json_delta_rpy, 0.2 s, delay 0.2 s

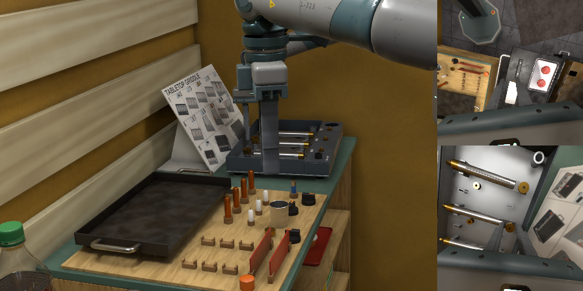R 492 -690 927, 0 0 -100, 99 -15 0, 35. L 542 328 1199, 0 0 -100, 0 100 0, 28. Base. Camera 629 1234 1528, -1 -95 -31, -100 3 -6

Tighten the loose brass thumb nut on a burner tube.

{"right": {"position": {"x": 0.1, "y": -0.9, "z": -0.5}, "rotation": {"roll": 0.1, "pitch": 0.0, "yaw": 24.0}}}
